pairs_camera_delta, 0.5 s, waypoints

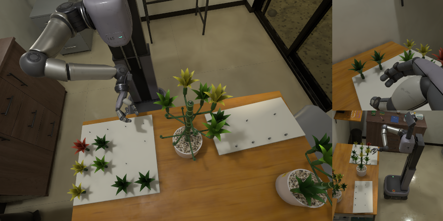R -143 26 717, 68 72 14, -68 69 -24, 29, tips 13 19 104, 20 60 105, 5 60 105, -8 34 56. Base. Camera 807, -9 -47 -88

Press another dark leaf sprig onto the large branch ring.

position x=-141 y=+38 z=+104 rotation rx=-0.9 ry=+6.9 rz=+15.3 grip=+1 thumb thumb_x=+0 thumb_y=+0 thumb_z=+0 index index_x=+0 index_y=-1 index_z=+0 middle middle_x=+0 middle_y=+0 middle_z=+0 ring ring_x=+0 ring_y=+0 ring_z=+0 | base forward=+0 left=+0 turn_left=+0.0
